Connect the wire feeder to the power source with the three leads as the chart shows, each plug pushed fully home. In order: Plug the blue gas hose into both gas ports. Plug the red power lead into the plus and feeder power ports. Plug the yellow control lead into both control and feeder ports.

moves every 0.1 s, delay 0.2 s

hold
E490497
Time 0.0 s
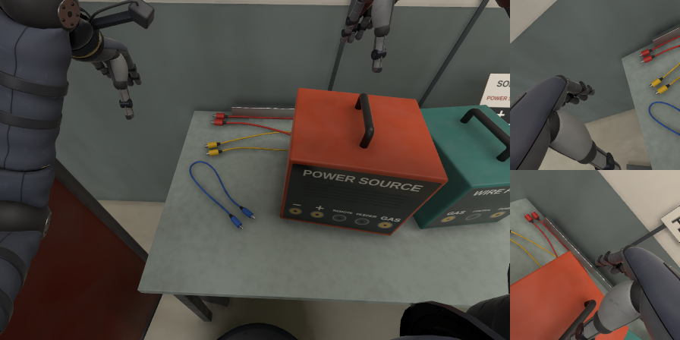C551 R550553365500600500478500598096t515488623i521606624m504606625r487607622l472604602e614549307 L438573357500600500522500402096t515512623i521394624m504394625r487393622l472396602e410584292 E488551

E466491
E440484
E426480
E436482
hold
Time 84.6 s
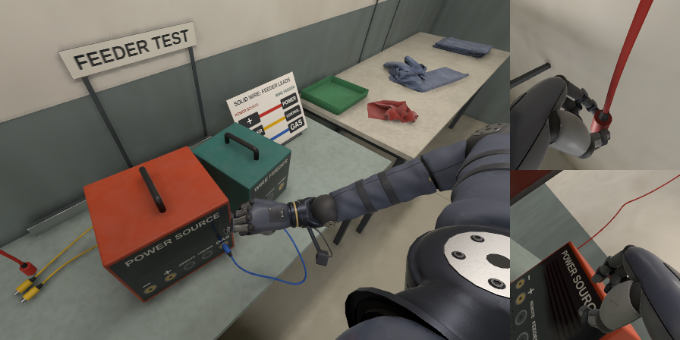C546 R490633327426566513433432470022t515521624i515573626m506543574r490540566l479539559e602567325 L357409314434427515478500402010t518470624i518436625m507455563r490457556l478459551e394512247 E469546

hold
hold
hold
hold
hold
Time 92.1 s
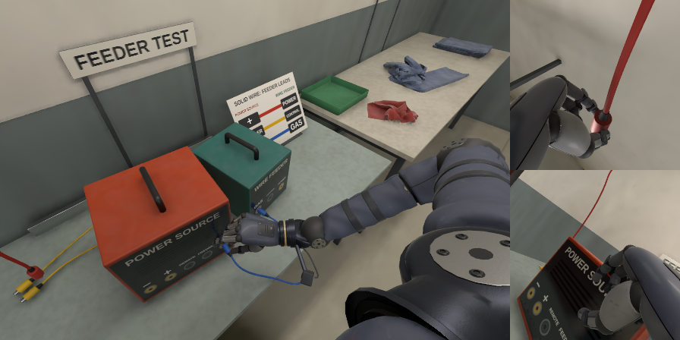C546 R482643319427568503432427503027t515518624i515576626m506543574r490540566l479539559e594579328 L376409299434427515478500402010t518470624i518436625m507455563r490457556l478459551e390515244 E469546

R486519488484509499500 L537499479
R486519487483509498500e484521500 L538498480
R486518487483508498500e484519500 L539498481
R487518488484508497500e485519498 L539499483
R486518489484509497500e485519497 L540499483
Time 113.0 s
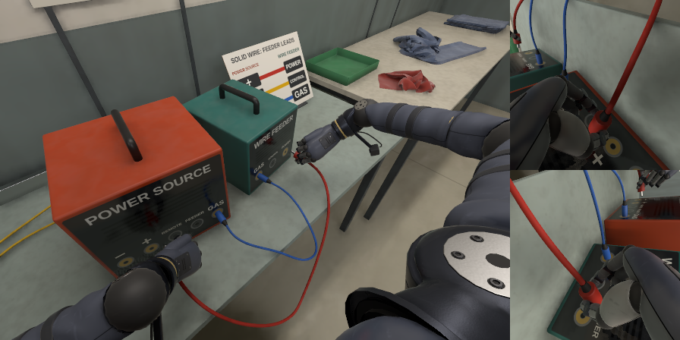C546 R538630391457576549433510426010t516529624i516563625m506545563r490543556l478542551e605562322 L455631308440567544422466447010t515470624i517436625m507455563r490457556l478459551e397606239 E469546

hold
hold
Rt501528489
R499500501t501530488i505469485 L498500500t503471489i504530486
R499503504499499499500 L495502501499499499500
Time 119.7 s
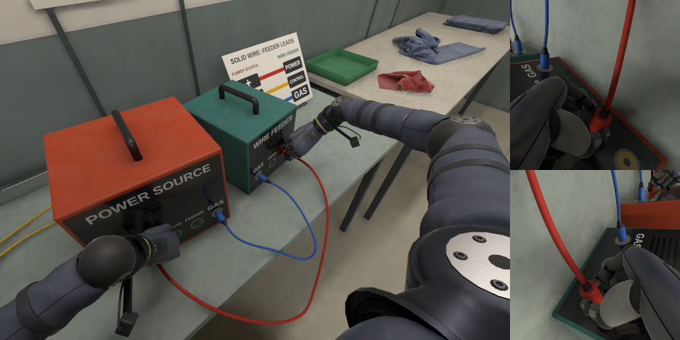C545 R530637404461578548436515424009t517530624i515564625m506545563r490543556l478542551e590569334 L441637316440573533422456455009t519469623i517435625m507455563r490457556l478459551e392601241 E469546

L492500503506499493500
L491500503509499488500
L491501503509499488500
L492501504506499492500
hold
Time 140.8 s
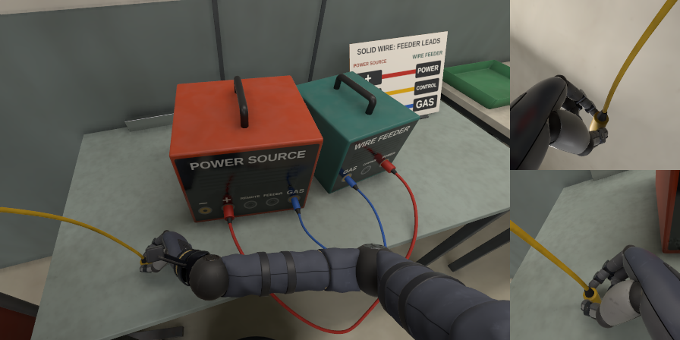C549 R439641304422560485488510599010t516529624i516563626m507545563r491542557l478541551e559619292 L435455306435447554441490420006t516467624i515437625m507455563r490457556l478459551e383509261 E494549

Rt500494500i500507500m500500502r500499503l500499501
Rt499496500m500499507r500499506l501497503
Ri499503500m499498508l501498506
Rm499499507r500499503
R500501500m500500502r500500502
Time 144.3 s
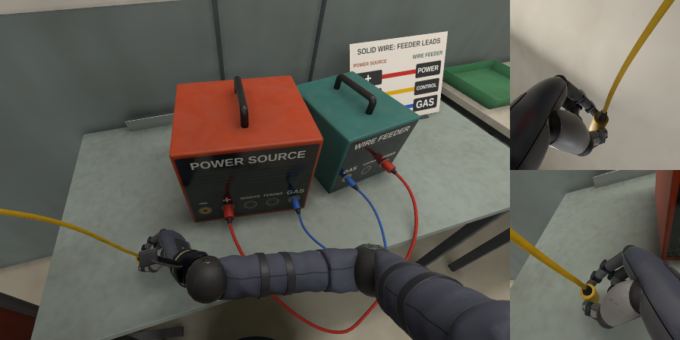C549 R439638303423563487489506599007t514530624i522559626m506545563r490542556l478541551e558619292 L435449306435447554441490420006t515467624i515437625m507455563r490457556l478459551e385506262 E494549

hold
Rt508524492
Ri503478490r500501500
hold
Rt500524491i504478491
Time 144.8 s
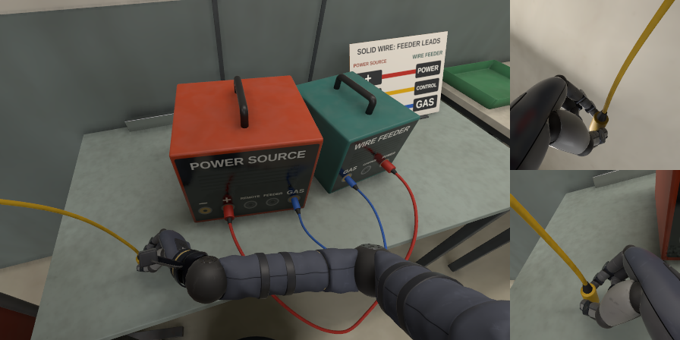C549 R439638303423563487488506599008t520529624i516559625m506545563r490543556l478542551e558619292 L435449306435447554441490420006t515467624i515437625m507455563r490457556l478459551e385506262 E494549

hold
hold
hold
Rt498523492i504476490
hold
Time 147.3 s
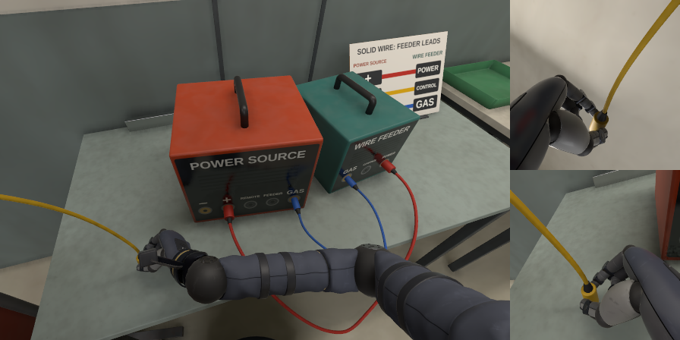C549 R439638303423562487488506599008t518530624i516560626m506545563r490543556l478542551e558619292 L435449306435447554441490420006t515467624i515437625m507455563r490457556l478459551e385506262 E494549

hold
hold
hold
Rt501523492
hold
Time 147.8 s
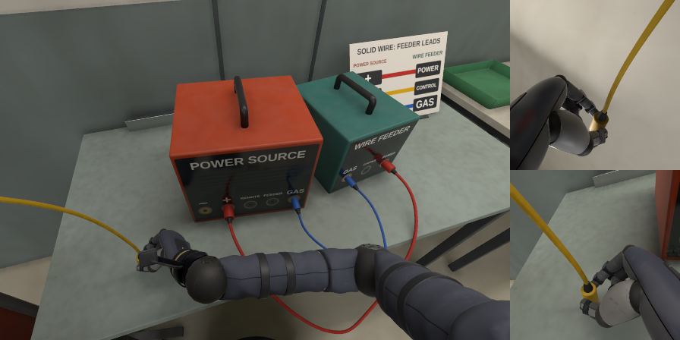C549 R439638303423562487488506599008t518530624i516560626m506545563r490543556l478542551e558619292 L435449306435447554441490420006t515467624i515437625m507455563r490457556l478459551e385506262 E494549

hold
hold
hold
hold
R504495500502496497500e502492511 L506509503498503499500
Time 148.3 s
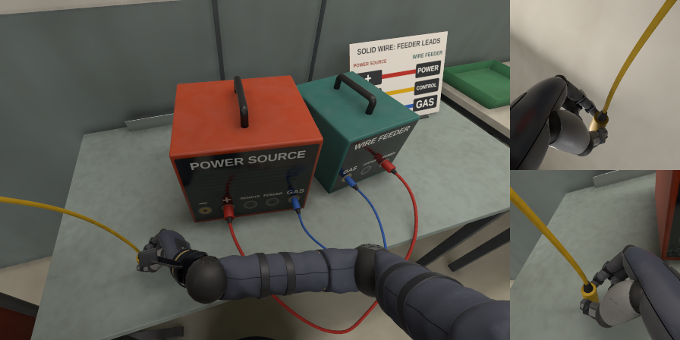C549 R439638303423562487488506599008t517530624i516560626m506545563r490543556l478542551e558619292 L435449306435447554441490420006t515467624i515437625m507455563r490457556l478459551e385506262 E494549

R507490501504492494500e505484520 L512519507495506497500
R510484502506489492500e507478525 L518527511492509496500
R512482501507487491500t500523492e508473527 L522532512491510495500
R514481500507486490500 L524535512490510495500
R515481501508486489500 L524536512489510495500
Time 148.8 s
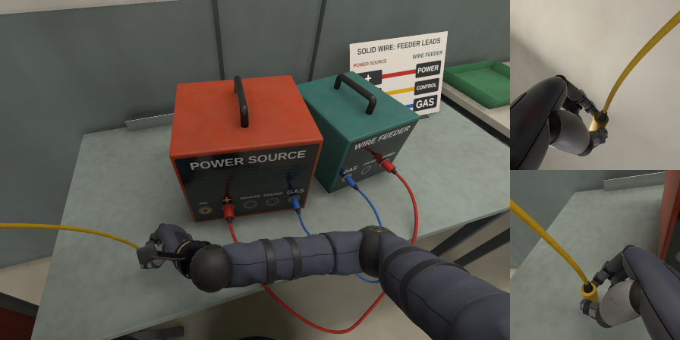C549 R442633303431570483477501597008t517530624i516560626m506545563r490543556l478542551e560614298 L441458309439455565433486427006t515467624i515437625m507455563r490457556l478459551e386508264 E494549

R515480501508486489500 L524535512488510495500e504504511
R515480501507486490500 L523535512487509495500t503479492
R516481501507485490500 L523536511487508495500
R518481502508485491500 L523536510487508495500
R519481502508485491500 L523536510486507495500
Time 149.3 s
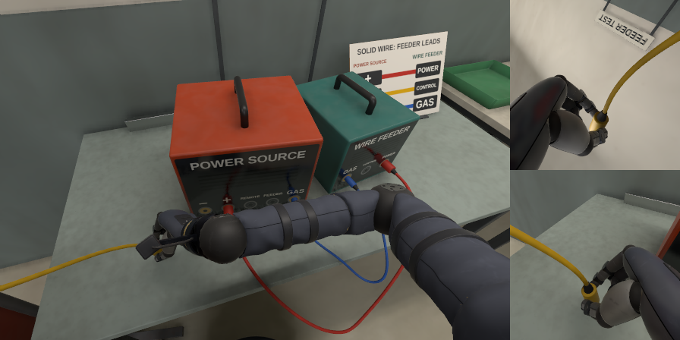C549 R452623304453586479449494586008t516530624i516560626m506545563r490543556l478542551e565594314 L455480317449478583419479445006t515467624i515437625m507455563r490457556l478459551e389511272 E494549

R520482502507484491500e514460515 L523536510486507495500
R521482502507484491500 L523536509486506495500
R522483503507484492500 L523537508486506495500
R524483503507484493500 L523537507486505495500
R527484504506484493500 L523537507485504495500e510508515
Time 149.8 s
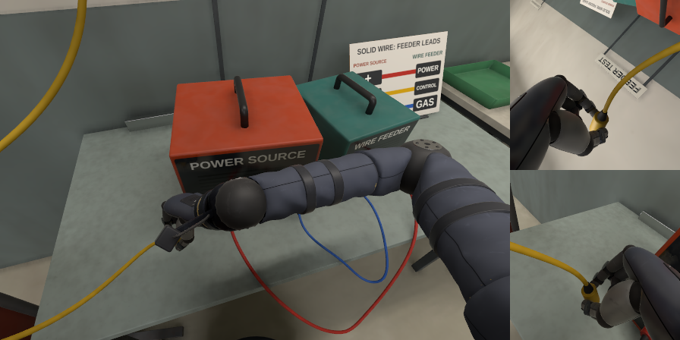C549 R464613305474595481426493567008t516530624i516560626m506545563r490543556l478542551e573574320 L468501323459505591411475462006t516467624i515437625m507455563r490457556l478459551e393515281 E494549

R529485504506483493500 L523537506485504495500
R531486504506483494500 L523537505486503495500
R534487505506482496500 L523538503486503495500
R537489507506482497500 L523538503487502495500
R540492508506483497500e540484482 L523538502487501495500
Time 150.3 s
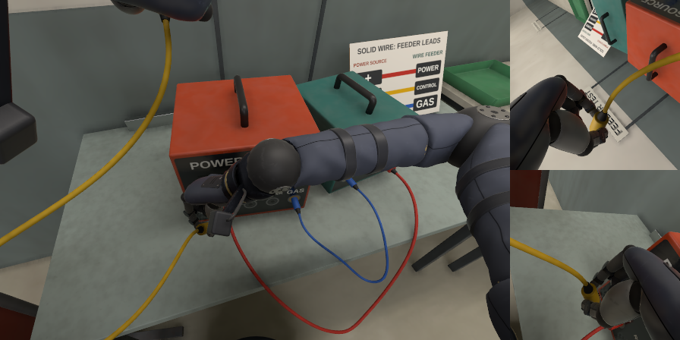C549 R481605308489599487408495539008t516530624i516560626m506545563r490543556l478542551e588559319 L480522326467533588407475474006t516467624i515437625m507455563r490457556l478459551e400520290 E494549

R541494508506483498500e539487479 L523538500488501496500
R542497509506484499500 L522539498489501496500
R542499510506485500500 L522539498489500496500
R543501511507487500500 L522538497490500497500
R544505512509487500500 L522539496492500497500
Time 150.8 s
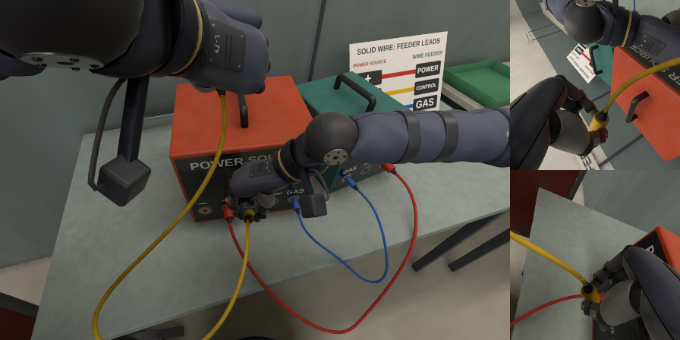C549 R503603313494600497401494510008t515530624i516560626m506545563r490543556l478542551e609555306 L492545326471554579404478481006t516467624i515437625m507455563r490457556l478459551e408528300 E494549

R546507512510488501500 L521540495493499498500
R547508513511488500500 L520540495494499498500
R548511515513489499500 L520541495495500498500
R548513516515489498500 L519542495496500498500
R548514517516490498500 L517542495497499499500e516520509
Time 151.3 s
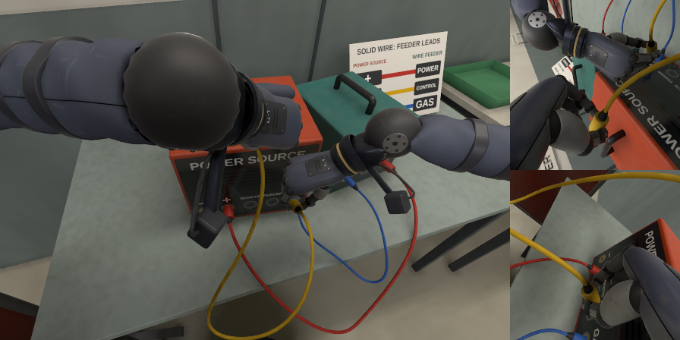C549 R528607321492599515401494487008t515530624i516560626m506545563r490543556l478542551e627558287 L504567323473565571404479482006t516467624i515437625m507455563r490457556l478459551e418539307 E494549

R547515518516490497500 L515542496497500499500e516521506
R546516519517491496500e513496470 L514543497498500498500e511526506
R544516520517491495500 L513544499498500498500e510529505
R543515522517491494500e504497487 L512544501498500498500e509529502
R543517522516491494500 L510545503498500497500e505531500
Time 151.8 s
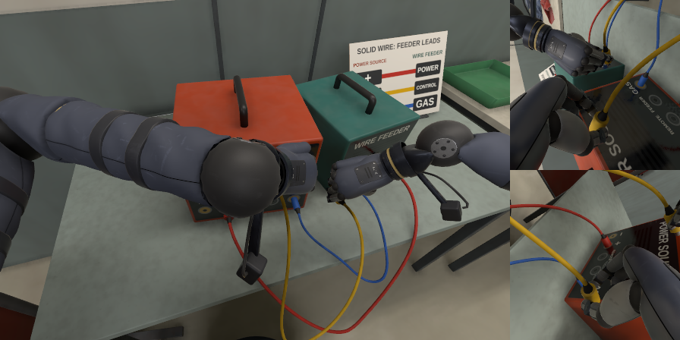C549 R553615332492590543405506470008t516530624i516560626m506545563r490543556l478542551e635557269 L512590321474569568403481483006t516467624i515437625m507455563r490457556l478459551e426552311 E494549

R544516524516491494500 L509545504498500496500e502531498
R543517526516491494500 L508545506498501496500
R542517527516492495500 L507545507498501496500
R540516527514492495500 L505543509498500495500
R533513523511493495500 L503535508498500496500
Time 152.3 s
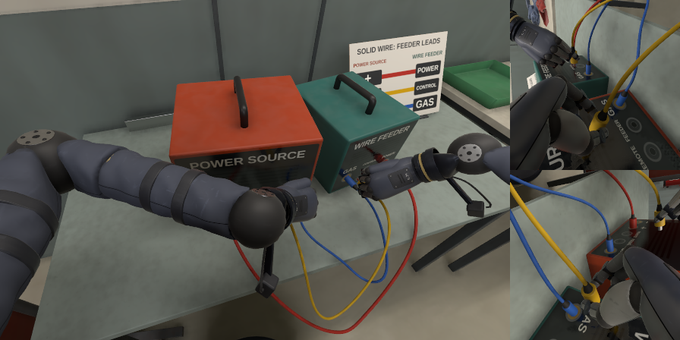C549 R576623347491575566412525460008t516530624i516560626m506545563r490543556l478542551e637556262 L518615324478573565402486483006t516467624i515437625m507455563r490457556l478459551e427569309 E494549

R523509517508495497500 L502525506499501497500
R511504508505498498500 L501513503
R503501502 Lt500479492i504524490
hold
hold
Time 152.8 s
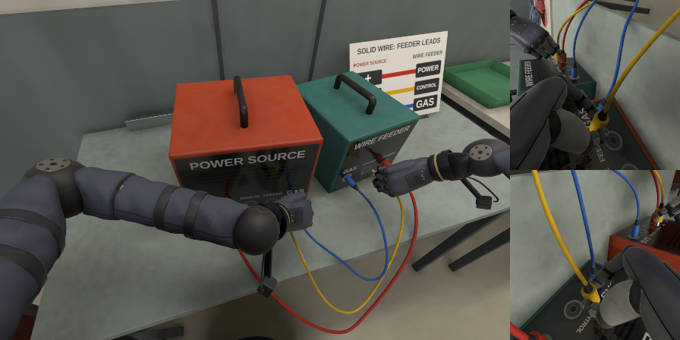C549 R586627354490566574417535457008t516530624i516560626m506545563r490543556l478542551e637557263 L519626327482575564402490484006t516467624i515437625m507455563r490457556l478459551e426577307 E494549

hold
hold
hold
R499499500
hold
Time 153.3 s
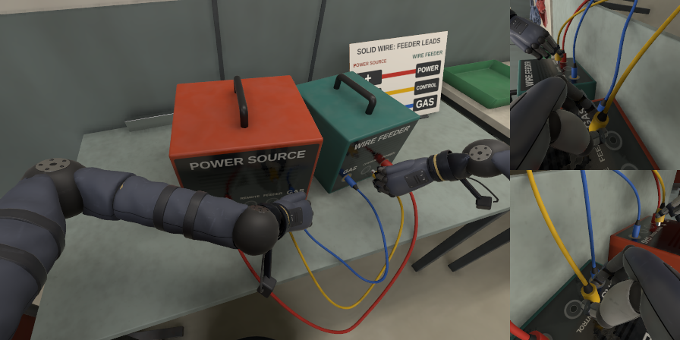C549 R586627354490566574416535457008t516530624i516560626m506545563r490543556l478542551e637557263 L519626327482575564402490484007t515467624i515437625m507455563r490457556l478459551e425577307 E494549

hold
hold
hold
hold
hold
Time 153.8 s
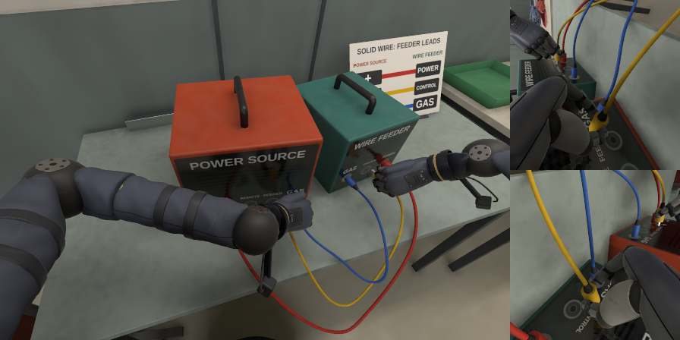C549 R586627354490566574416535457008t516530624i516560626m506545563r490543556l478542551e637557263 L519626327482575564402490484007t515467624i515437625m507455563r490457556l478459551e425577307 E494549

hold
Rt503523492
hold
hold
Lt502479492i504523491
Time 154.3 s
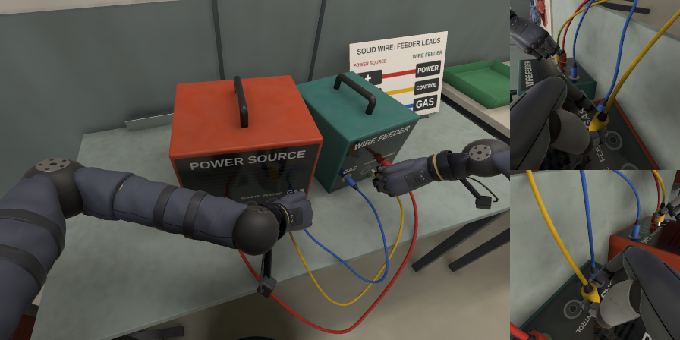C549 R586627354490566574416535457008t516530624i516560626m506545563r490543556l478542551e637557263 L519626327482575564402490484007t515467624i515437625m507455563r490457556l478459551e425577307 E494549

hold
hold
hold
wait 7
R501503502t502527490i505472487 L499502501499500500500t503475490i505527488
R501507506499500500500t503530488i506469485 L497506503t504472488i506529486
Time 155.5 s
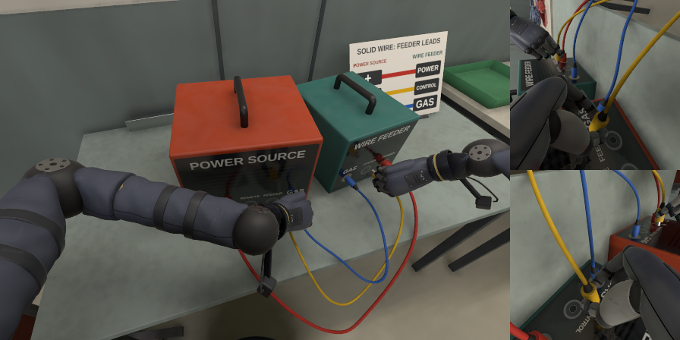C549 R586627354490566574416535457008t516530624i516560626m506545563r490543556l478542551e637557263 L519626327482575564402490484007t515468624i515437625m507455563r490457556l478459551e425577307 E494549

R502511509t503530487 L496509506498499500500t504471488i506530486
R502513511499501500500i506469484 L495510507e495500499
R502514511499502499500 L495511507498500499500
R503513511 L495511507
R503510509499501499500 L495511506498500500500
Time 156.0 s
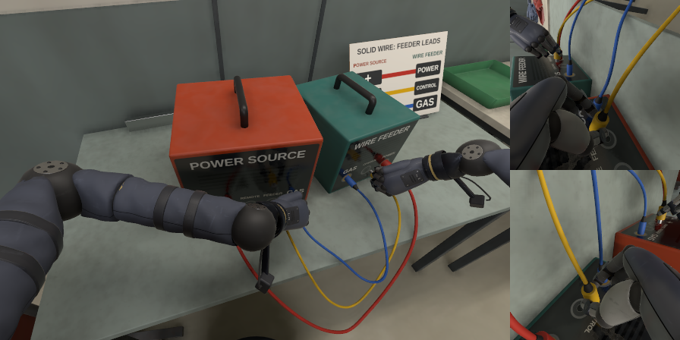C549 R587632358491568573416534458007t517530624i516560626m506545563r490543556l478542551e635559269 L517630329482576562402490484006t516468624i515438625m507455563r490457556l478459551e423577306 E494549

R501507506 L495510506498500500500
R501504503 L496509505
L497506503
L499503501
hold
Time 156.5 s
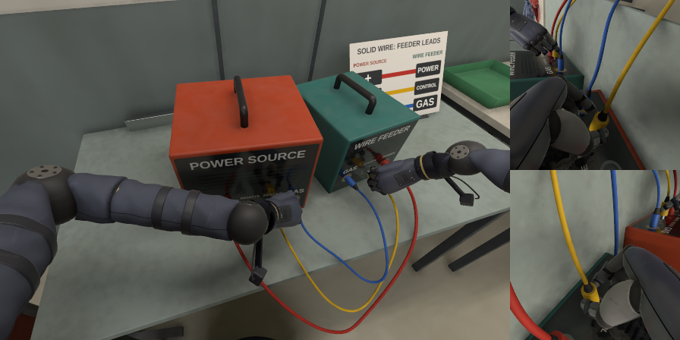C549 R588637362493568573416535459007t517530624i516560626m506545563r490543556l478542551e634561272 L515636332482578560402490484006t516468624i515438625m507455563r490457556l478459551e421579305 E494549

hold
hold
hold
Rt502530487
hold
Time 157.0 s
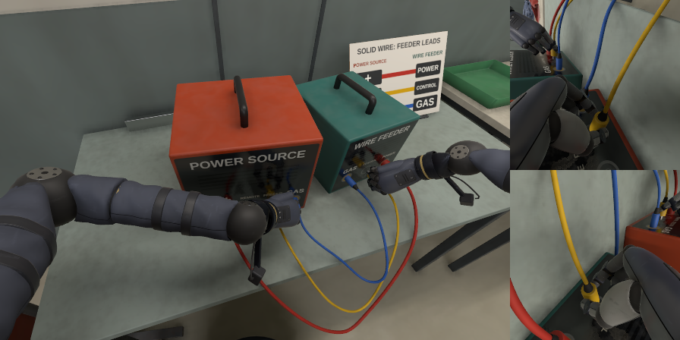C549 R588637362492568573416535459007t517530624i516560626m506545563r490543556l478542551e634561272 L515636332482578560402490484006t516468624i515438625m507455563r490457556l478459551e421579305 E494549

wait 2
Lt502470487
hold
R499500501501499501500 L499500502
R498500503 L499500504501501500500
R498500503501499500500 L499499504
R498500503t501530488i506468484 L499499503
R499500502 L499500502
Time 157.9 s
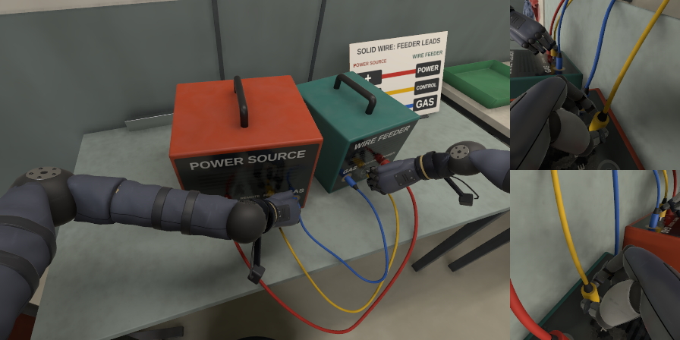C549 R588637363491568573416534458007t517530624i516560626m506545563r490543556l478542551e634561273 L514636334483578561402490485006t515467624i515437625m507455563r490457556l478459551e421579305 E494549

R499500502 L499500502
R498499503 L499500503
R498499504 L499500504
hold
L499500503
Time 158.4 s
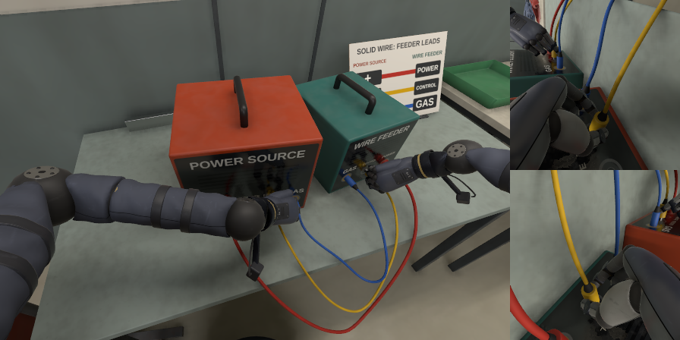C549 R587637364491567573416535458007t517530624i516560626m506545563r490543556l478542551e633561274 L514636335483578561402490485006t516467624i515437625m507455563r490457556l478459551e420579305 E494549

hold
hold
R499500503500499500500 L499500503501500500500
R499500504500499501500 L499500504501500501500
R499500506498499505500 L498500506500500506500
R499499508496499510500 L498500508499500511500
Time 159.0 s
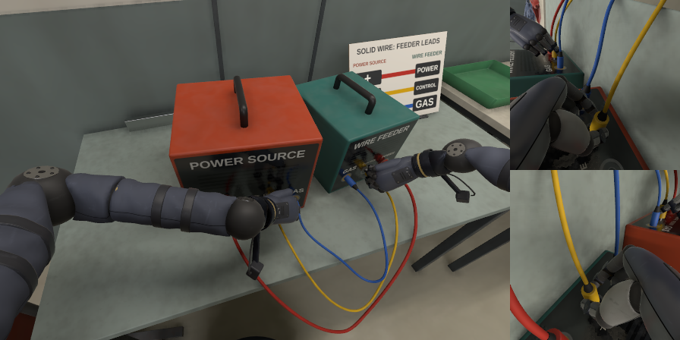C549 R587637365490568573416534457007t517530624i516560626m506545563r490543556l478542551e633562275 L514636335483577561402490485006t516467624i515437625m507455563r490457556l478459551e421579305 E494549

R499499509495500512500 L498500509498500513500
R499499510496500511500 L498501509498500511500
R497498510500500502500t500530488 L495500509500499502500e501493502
R496499510505500491500 L493500510502499491500
R495499510508501485500 L491501510503499484500
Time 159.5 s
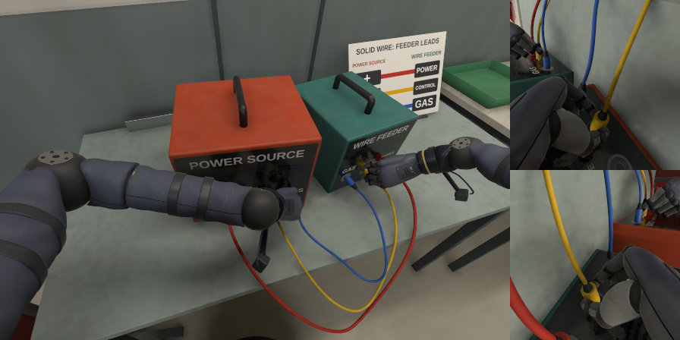C548 R586637366480570568413519454007t516531624i516560626m506545563r490543556l478542551e631565278 L513636337472575559404475486006t517467624i515437625m507455563r490457556l478459551e426573309 E494549

R494499511509501483500 L490501510504499482500
R495499511508500484500 L491502511504499483500t500472488
R496499511507500487500 L493502510503499486500
R498500509502500497500 L494501509501499497500
R500498509498500508500 L496501508500499509500
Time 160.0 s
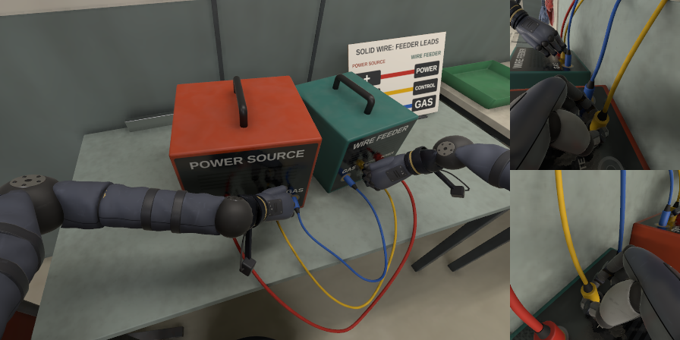C548 R586637367498565576422547458007t517530624i515560626m506545563r490543556l478542551e632561277 L513636338494578563401504486006t516467624i515437625m507455563r490457556l478459551e413583301 E494549

R501499509498501508500 L498501509500499510500
R500499509500501504500
Rt499528488 L495500508500498501500
R498499509501500500500
hold
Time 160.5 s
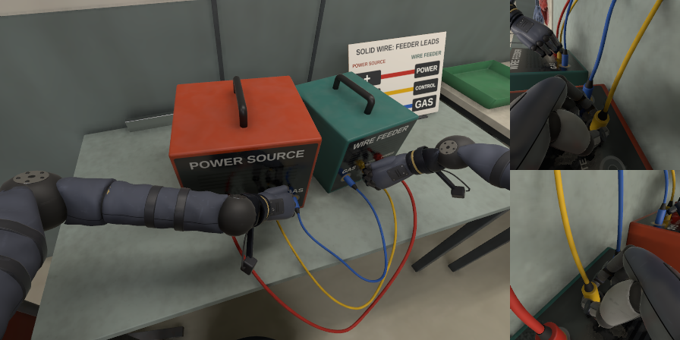C548 R586637367493567574418539457007t516531624i515561626m506545563r490543556l478542551e632562277 L513636338488577562401496486006t517467624i515437625m507455563r490457556l478459551e417580304 E494549

Rt499522492i505474489 L495501507t499478492i505524491
R499499505t500507498i502491497 L497500504t499492498i501508498e501496502
R499499501t500499500i500501500 L500499500t499501500i497500500
R497494498t500498500i500501500 L501495498t498502500i494498500
R495487495t499497500i499502500 L501486497t500503500i499497500
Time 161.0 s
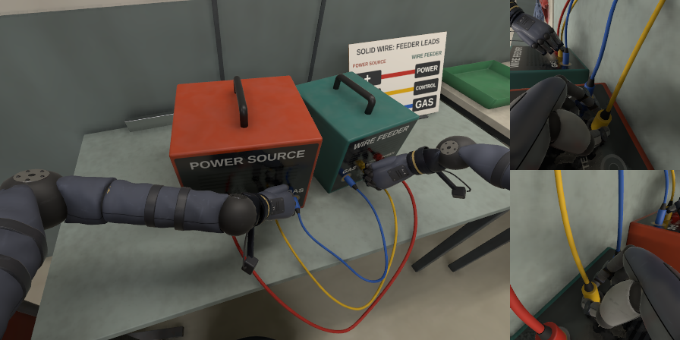C549 R587637367493566575418539458009t516530624i516562626m506545563r490543556l478542551e632562276 L513636338487577562401495485008t518468624i517435625m507455563r490457556l478459551e418579304 E494549

R494479491t499497500i499503500 L501478494t500504500i500496500
R496475487t500489500i500512499m500499505r500498503l501498503 L501473492t499513500i499488500m500501505r500502504l500501502
R501472485t499482500i500519499m500499504r500499503l500499503 L497471490t498521500i499481500m500501506l501502505
R505472484t499484501i500518500m500499507r500498506l500499504 L491472487i500486500m500500506r500502507l500501504
R510471483m500499507r500499504l500499502 L485472485m500500506e485482498
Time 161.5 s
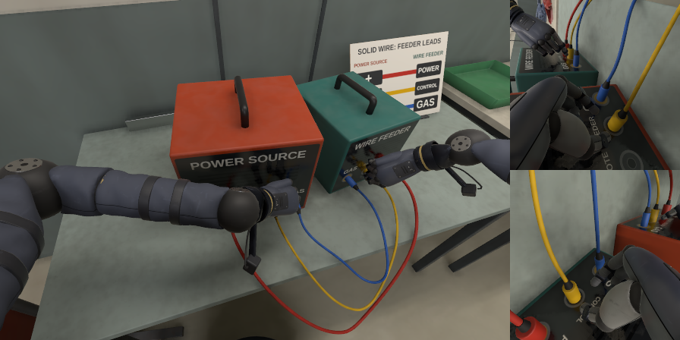C549 R585626361493566575418539458026t516518624i515575625m506544566r490542558l478541553e635558269 L513624334486577562401495485028t516482624i515422626m507456567r490459559l478460554e417573305 E494549

R513472481t500496500i500504500m500500506l500500502 L481473483i500498500m499500505r500500504l500500502e482479497
R516472480r500500502l500500502 L479474482r500500502
R516474480r500500502 L480475483r500500502
R513478485m500500501r500500502l501500502 L484479487r500500502l500500502
R509485489r500500502 L488485490
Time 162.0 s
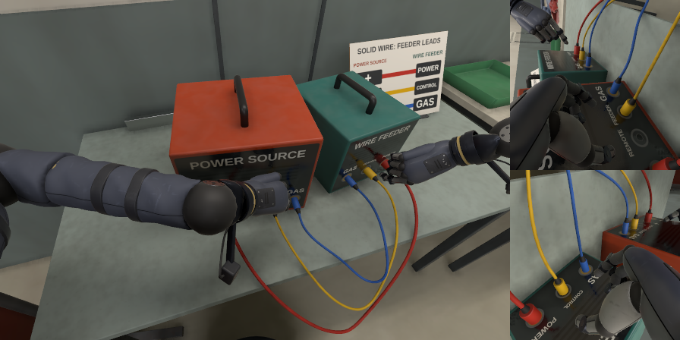C549 R592611351493566575418539458041t515509624i515586625m506544574r490541564l478540557e639554255 L504610325487577562401495485042t515492624i515415626m506456574r490460565l478460557e407563303 E494549

R505492495 L494493495
Rl500499501 L498498499l501500501
hold
Ll501501501
Rr500500501l501500501
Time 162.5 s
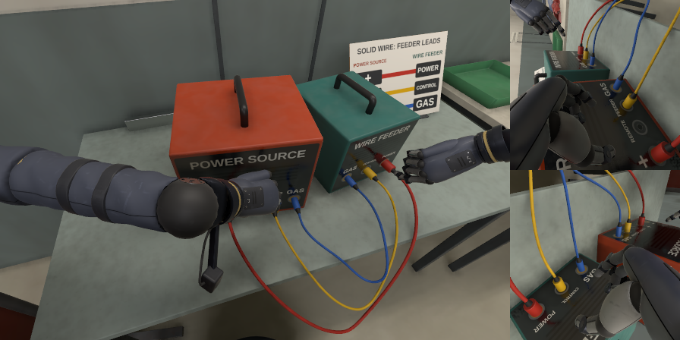C549 R595606348493566575418539458041t515508624i515586625m506544574r490541565l478539559e640553251 L501606323486577562401495485042t515492624i515415626m506456574r490460566l479460559e404561301 E494549

hold
hold
hold
hold
hold
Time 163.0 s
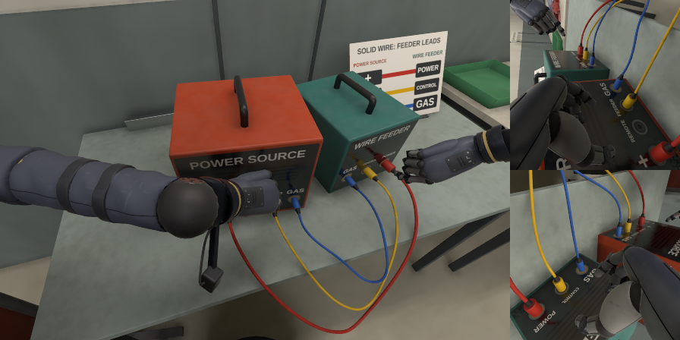C549 R595606348493566575418539458041t515508624i515586625m506544574r490541566l479539560e640553251 L501606323486577562401495485042t515492624i515415626m506456574r490460566l479461560e404561301 E494549

hold
hold
hold
hold
hold
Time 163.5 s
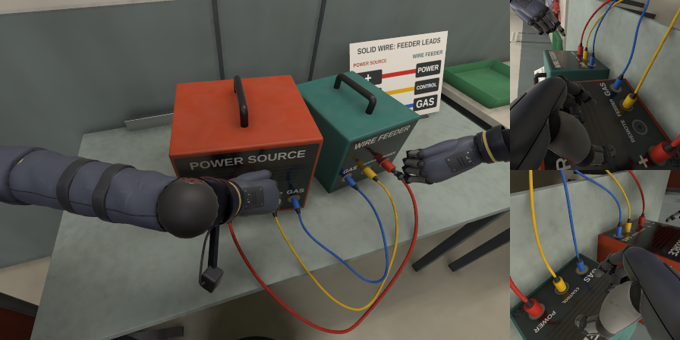C549 R595606348493566575418539458041t515508624i515586625m506544574r490541566l479539560e640553251 L501606323486577562401495485042t515492624i515415626m506456574r490460566l479461560e404561301 E494549

done
